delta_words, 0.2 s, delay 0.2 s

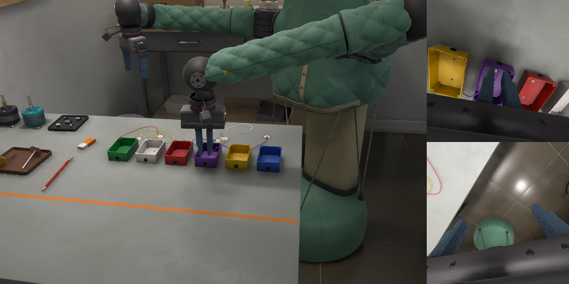R -284 424 1383, 0 100 0, -62 0 78, 110. L -42 520 964, 0 100 0, -99 0 12, 13. Camera 569, -2 46 89, 100 4 0

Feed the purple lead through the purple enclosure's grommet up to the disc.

R right 0 L left 5 down 10 near 23 cw 4
